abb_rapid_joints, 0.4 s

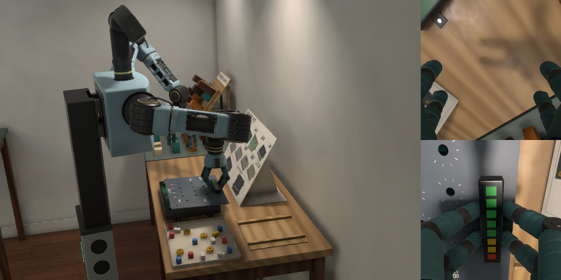R joints 80 19 -108 104 -102 72 -83, 357 -11 92, -5 0 -100, 99 -15 -5, 15, tips 18 -15 130, 19 16 131, -19 16 131, -19 -15 131. L joints -26 127 -7 133 94 -42 -2, 327 328 156, 0 0 -100, -65 76 0, 99, tips 19 58 131, 19 -58 131, -19 -58 131, -19 57 131. Torso joints 831. Base. Camera -194 -1650 902, 29 89 -34, 94 -33 -4
T_ROB_R: MoveAbsJ [80.0,18.6,-108.2,103.9,-102.3,72.1,-82.7], vmax, fine, tool0;
T_ROB_R: g_MoveTo 14.7;
T_ROB_R: Set_thumb [18.1,-14.7,130.0];
T_ROB_R: Set_index [18.6,16.2,130.5];
T_ROB_R: Set_middle [-18.6,16.3,130.5];
T_ROB_R: Set_ring [-18.6,-14.7,130.6];
T_ROB_L: MoveAbsJ [-25.5,126.6,-6.8,132.6,94.2,-42.1,-2.3], vmax, fine, tool0;
T_ROB_L: g_MoveTo 99.0;
T_ROB_L: Set_thumb [18.6,57.6,131.1];
T_ROB_L: Set_index [18.6,-57.6,131.4];
T_ROB_L: Set_middle [-18.6,-57.6,131.4];
T_ROB_L: Set_ring [-18.6,57.5,131.5];
Set_torso [830.9];
Set_base [0.0,0.0,0.0];

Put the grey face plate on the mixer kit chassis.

T_ROB_R: MoveAbsJ [77.4,4.4,-105.9,91.8,-100.6,73.5,-80.9], vmax, fine, tool0;
T_ROB_R: g_MoveTo 0.0;
T_ROB_R: Set_thumb [18.2,15.1,112.1];
T_ROB_R: Set_index [18.6,-28.3,96.8];
T_ROB_R: Set_middle [-18.6,-28.1,96.8];
T_ROB_R: Set_ring [-18.6,27.8,97.9];
T_ROB_L: MoveAbsJ [-25.6,126.6,-6.7,132.7,94.1,-42.1,-2.2], vmax, fine, tool0;
T_ROB_L: g_MoveTo 98.7;
T_ROB_L: Set_thumb [18.6,57.4,131.1];
T_ROB_L: Set_index [18.6,-57.3,131.5];
T_ROB_L: Set_middle [-18.6,-57.3,131.4];
T_ROB_L: Set_ring [-18.6,58.1,131.4];
Set_base [0.0,0.1,0.0];
